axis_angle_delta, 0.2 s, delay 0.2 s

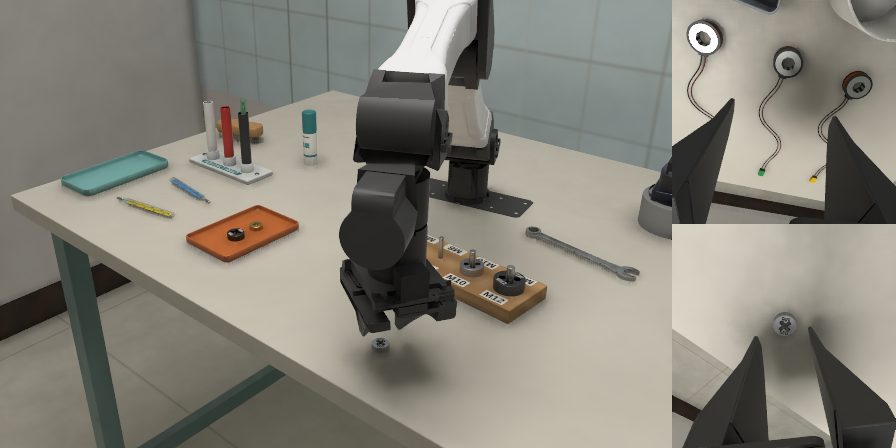R 484 -216 35, 0 0 -100, -76 65 0, 38. L 397 294 115, -1 3 -100, 2 100 3, 75. Camera 1066 113 491, -75 -49 -45, -54 84 -2

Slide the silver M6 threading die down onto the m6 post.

right position: 0.3 -0.1 0.0; rotation: 0.07 -0.27 0.96 0.4
left position: 0.0 0.0 0.0
